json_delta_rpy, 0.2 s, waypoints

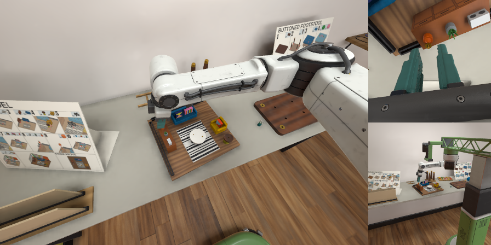R 801 166 127, 3 20 -98, -99 15 0, 24. Base. Head -20 57. Camera 508 171 560, 51 -18 -84, -34 -94 0

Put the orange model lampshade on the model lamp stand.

{"arm": {"position": {"x": 2.5, "y": -2.6, "z": 2.9}, "rotation": {"roll": 1.3, "pitch": -0.2, "yaw": -0.5}}, "base": {"forward": 0.1, "left": 0.0, "turn_left": 0.0}}
